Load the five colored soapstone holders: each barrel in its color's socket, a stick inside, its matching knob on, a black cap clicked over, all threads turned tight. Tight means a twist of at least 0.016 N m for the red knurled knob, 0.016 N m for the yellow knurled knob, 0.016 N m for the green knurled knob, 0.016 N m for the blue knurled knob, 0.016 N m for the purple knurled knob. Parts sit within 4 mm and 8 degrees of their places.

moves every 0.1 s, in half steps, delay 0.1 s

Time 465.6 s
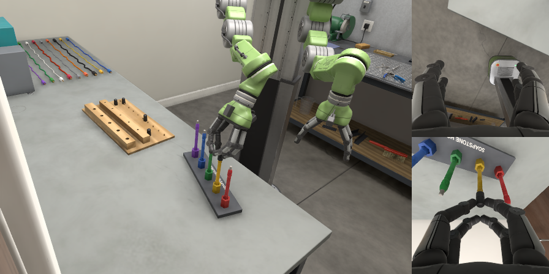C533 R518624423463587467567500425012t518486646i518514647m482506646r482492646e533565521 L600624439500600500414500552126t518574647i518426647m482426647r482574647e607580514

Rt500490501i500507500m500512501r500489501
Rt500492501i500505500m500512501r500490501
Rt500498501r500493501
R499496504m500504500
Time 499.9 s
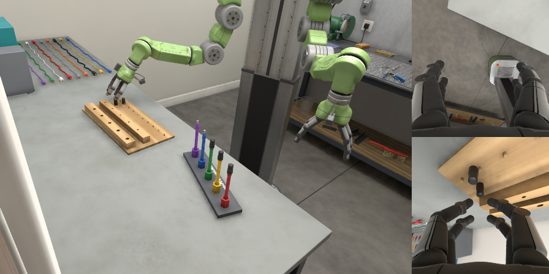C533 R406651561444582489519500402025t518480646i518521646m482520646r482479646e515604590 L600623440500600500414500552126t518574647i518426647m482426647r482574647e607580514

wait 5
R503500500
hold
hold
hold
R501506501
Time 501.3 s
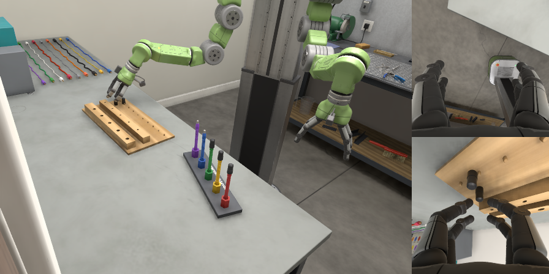C533 R406654561444582489519500402025t518480646i518521646m482520646r482479646e515604590 L600623440500600500414500552126t518574647i518426647m482426647r482574647e607580514

R500512500t500504500m500496500r500504500
Rt500504500i500496500m500496500r500504500
Rt500504500i500496500m500496500r500504500
R503500503t500504500i500496500m500496500r500504500
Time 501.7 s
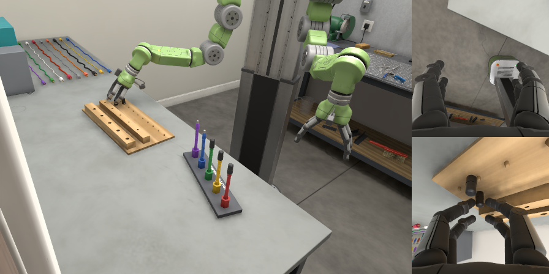C533 R406656561444582489519500402017t518484646i518517646m482517646r482483646e515604590 L600623440500600500414500552126t518574647i518426647m482426647r482574647e607580514

Rt500504500i500496500m500496500r500504500
R501500501t500499500i500501500m500496500r500504500
Ri500501500m500496500r500504500
Rm500495500r500504500
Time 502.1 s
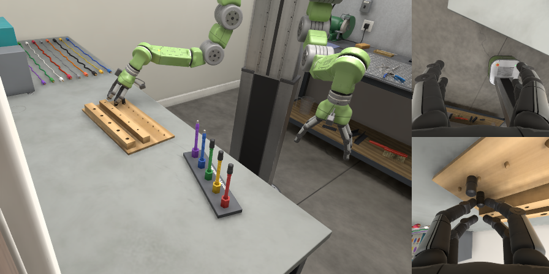C533 R406656561444582489519500402013t518486647i518515647m482512646r482488646e515604590 L600623440500600500414500552126t518574647i518426647m482426647r482574647e607580514

Rm500495500r500505500
Rm500495500
Rm500496500r500505500
Rt500503499i500495498m500496498r500504498
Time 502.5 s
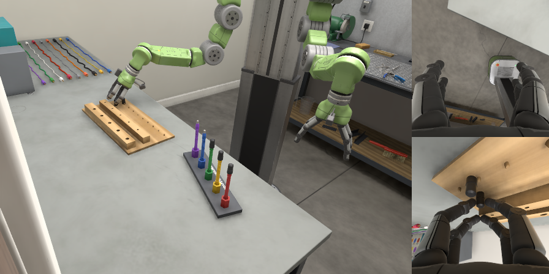C533 R406657561444582489519500402014t518485646i518516647m482507647r482492647e515604590 L600623440500600500414500552126t518574647i518426647m482426647r482574647e607580514

Rt500510496i500485494m500487493r500513493
Rt500504500i500496500m500498499r500503499
R501496501t500504498i500495498m500493497r500507497
R501488501t500510495i500486494m500484492r500516492
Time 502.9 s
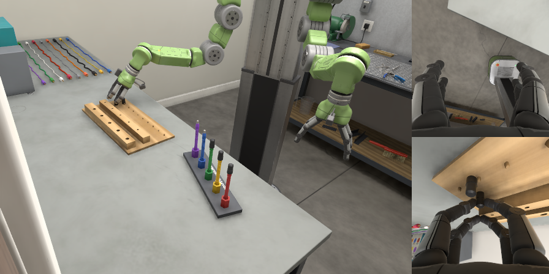C533 R406657561444582489519500402011t518487646i518514646m482506646r482493646e515604590 L600623440500600500414500552126t518574647i518426647m482426647r482574647e607580514

R503478500t500516492i500476488m500475486r500525486
R511470491i500478489
R522466477501498501500
R539468460500496500500r500523487
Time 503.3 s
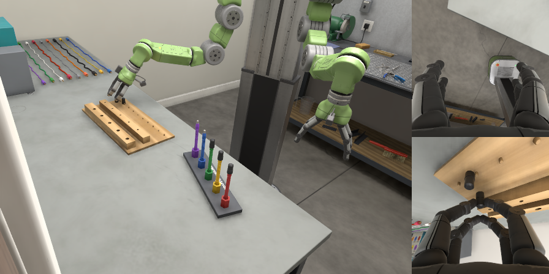C533 R408652559444582489520500402008t518488645i518513645m482505646r482495646e516604590 L599623440500600500414500552126t518574647i518426647m482426647r482574647e607580514

R551470447500494500500
R560468438500494500500
R565470432500494500500
R568470427500492500500
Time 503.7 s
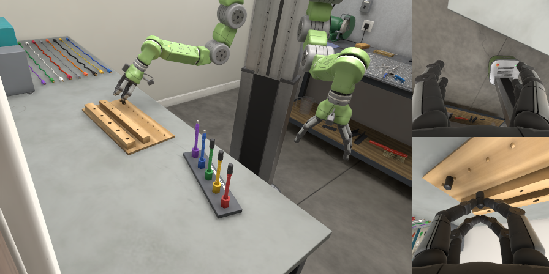C533 R418646549444582487523500403008t518488645i518513645m482505646r482495646e521604591 L600623440500600500414500552126t518574647i518426647m482426647r482574647e607580514

R571472424499492499500
R572470422499492499500
R574472424499492499500
R574472424499492499500
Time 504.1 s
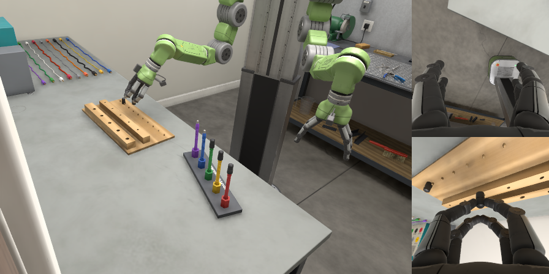C533 R433639532445582484528501404008t518488645i518513645m482505646r482495646e524603592 L600623440500600500414500552126t518574647i518426647m482426647r482574647e607580514

R572470422500492500500
R572470422500490500500
R572470422499490499500
R572472422499492499500
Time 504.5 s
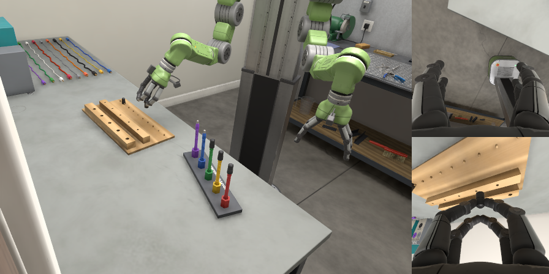C533 R449633515446582481534501406008t518488645i518513645m482505646r482495646e523603590 L600623440500600500414500552126t518574647i518426647m482426647r482574647e607580514

R572472422499492499500
R572470422499492499500
R572470425499492499500
R572470425499492499500
